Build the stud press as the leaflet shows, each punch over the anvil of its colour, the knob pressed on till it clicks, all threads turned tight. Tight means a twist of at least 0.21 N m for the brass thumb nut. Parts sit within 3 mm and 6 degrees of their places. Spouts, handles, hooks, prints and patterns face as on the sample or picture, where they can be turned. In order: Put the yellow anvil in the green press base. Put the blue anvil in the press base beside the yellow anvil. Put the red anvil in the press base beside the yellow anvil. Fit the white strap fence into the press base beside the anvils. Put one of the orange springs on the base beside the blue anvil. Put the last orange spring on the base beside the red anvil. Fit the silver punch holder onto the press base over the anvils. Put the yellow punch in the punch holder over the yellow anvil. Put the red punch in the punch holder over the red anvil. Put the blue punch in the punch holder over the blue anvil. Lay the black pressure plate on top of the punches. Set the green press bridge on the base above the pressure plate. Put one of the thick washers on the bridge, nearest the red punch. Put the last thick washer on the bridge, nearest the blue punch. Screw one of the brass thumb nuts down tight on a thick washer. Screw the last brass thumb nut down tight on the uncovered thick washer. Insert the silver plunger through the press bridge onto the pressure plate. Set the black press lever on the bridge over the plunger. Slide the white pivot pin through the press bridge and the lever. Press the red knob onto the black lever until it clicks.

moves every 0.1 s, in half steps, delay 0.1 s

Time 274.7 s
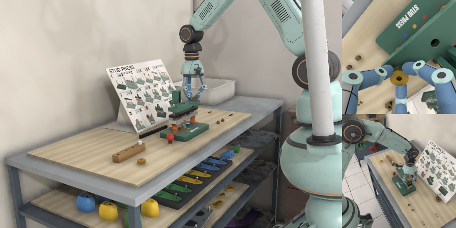C515 R520576602501600500410501543021t500482645i517503645m485514646e573461555

R498500504500506500500
Rt501513494i476506490m511475489
hold
Rt501510495i482501492m511483491
Rt500503499i494500498m503494498
Rt500499500i501501500m499500500
Rt500497500i502503500m497501500
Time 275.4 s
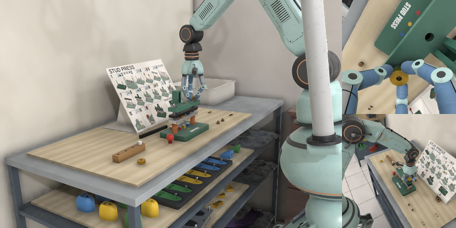C515 R520576602501600500411501545023t500481646i519501645m486515646e573461555

Rt500496499i503505500m494502500
Rt500493500i505508501m492501500
Rt500493500i506508501m493500500
Rt500496501i502507501m496498501
hold
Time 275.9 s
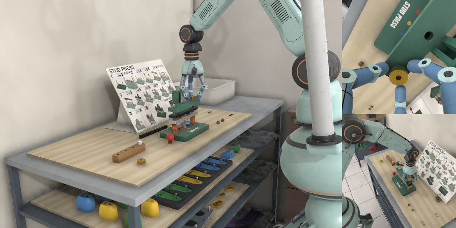C515 R520576602501600500411501545039t500473646i525511646m477515646e573461555

hold
Rm500499500
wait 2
R500484500
R502466496
R507456481
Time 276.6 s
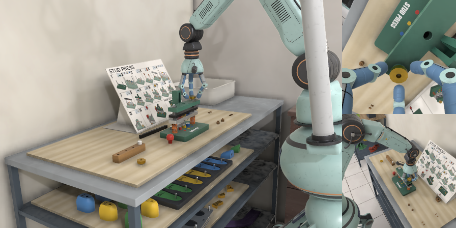C515 R521571601501600500411501545038t500473646i524513646m477513647e575460554

R509454460
R498464434
R482478412
R469494403500498500500
R463508407498494499500
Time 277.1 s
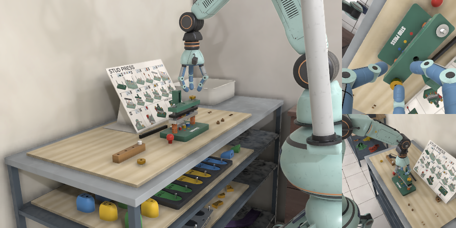C515 R517564583501600501411500545038t500473646i524513646m477513647e580454544

R459516414498476499500
R460520421498456499500
R462520429498446499500
R465520437498446499500
R467520442497446501500
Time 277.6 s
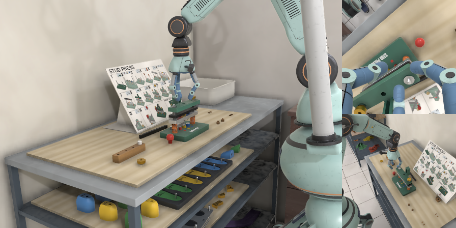C515 R506570560502600500400502502038t500473646i524513646m477513647e574456540

R469520446497446501500
R470520449497446501500
R471520451498446499500
R471522451500444500500
R471522451499446502500
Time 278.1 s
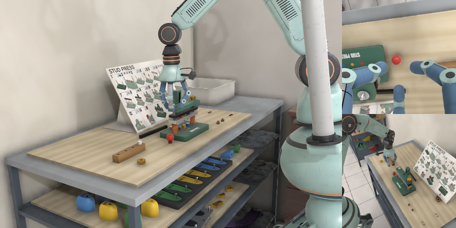C515 R497576546502600500412502452038t500473646i524513646m477513647e566460537

R471522451499446502500
R469524450499446502500
R468526448499446502500
R467528447499446502500
R463534441499446502500
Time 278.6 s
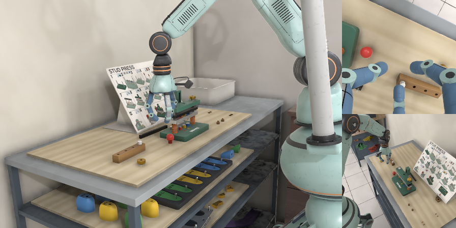C515 R490582534501600501444501417038t500473646i524513646m477513647e558465533

R459538436499450502500
R456544432499466502500
R453550429499482502500
R454552432
R460552439
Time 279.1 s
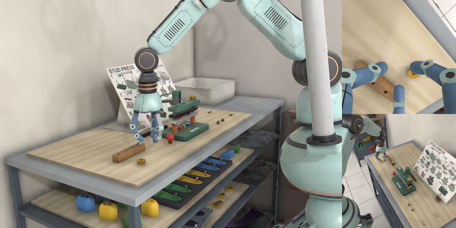C515 R476596513501600501469501405038t500473646i524513646m477513647e544476524

R472548459
R483538476
R494520490
hold
hold
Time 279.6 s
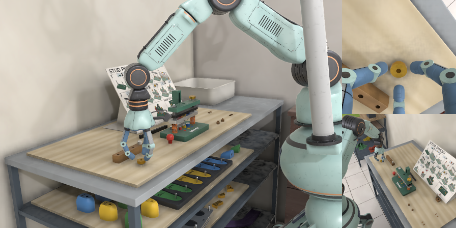C515 R473603509500600500468500405038t500473646i524513646m477513647e538483521

hold
R499508502
R499518502
R500522500
R500518500501498498500
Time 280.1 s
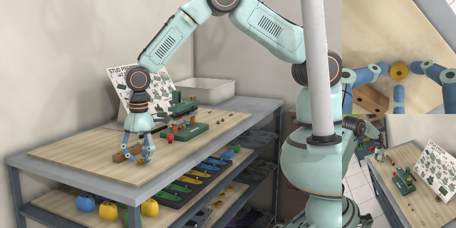C515 R473606509501600500468500405038t500473646i524513646m477513647e537485521

R500510500
R500504500500500500500
R500500500
hold
Rt500505500i496498500m504497500
hold
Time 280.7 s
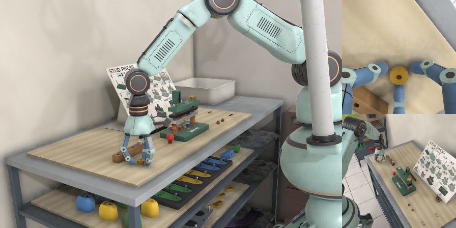C515 R473607509501600500469501405034t500475646i523512646m478512647e537486521

Rm504497500
Rt500505500i496498500m505498500
Ri496498500m505498500
Rt500505500i496498500m505498500
Rt500499500i496498500m501499500
